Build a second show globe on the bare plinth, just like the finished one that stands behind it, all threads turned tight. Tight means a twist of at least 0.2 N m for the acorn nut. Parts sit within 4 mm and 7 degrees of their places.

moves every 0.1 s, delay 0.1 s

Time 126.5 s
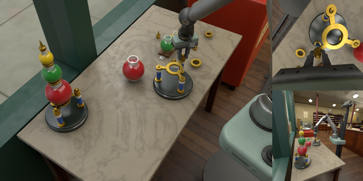C551 R548742493500600500401500485024e608623461

R500500500500554500500
R500500500500554500500
R500499500500554500500
R500499500500554500500
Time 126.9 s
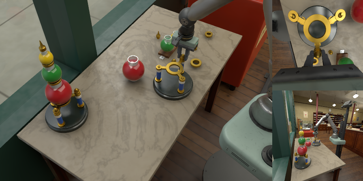C551 R548742493500600500422500563024e602621455

R500499500500554500500
R500499500500554500500
R500499500500554500500
R500499500500554500500
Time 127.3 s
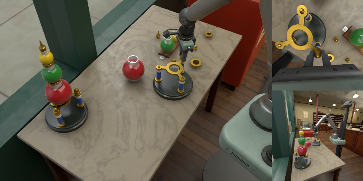C551 R548742493500600500493500600024e597620450

R500499500500554500500
R500499500500554500500
R500499500500554500500
R500499500500554500500
